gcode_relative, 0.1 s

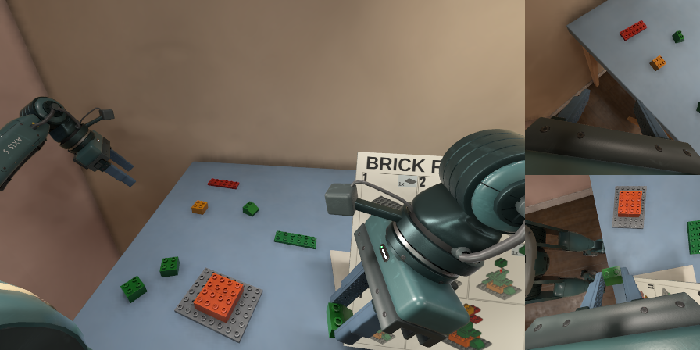R 295 13 139, -12 35 -93, 95 30 0, 30. L 472 588 94, 43 -34 -84, -61 -79 0, 78. Base. Head 24 31. Camera 111 37 427, 78 35 -52, 41 -91 0

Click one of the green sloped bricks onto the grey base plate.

T1 G91 G1 X2.4 Y17.7 Z-7.0 A-0.3 B0.0 C-1.9 S0.7
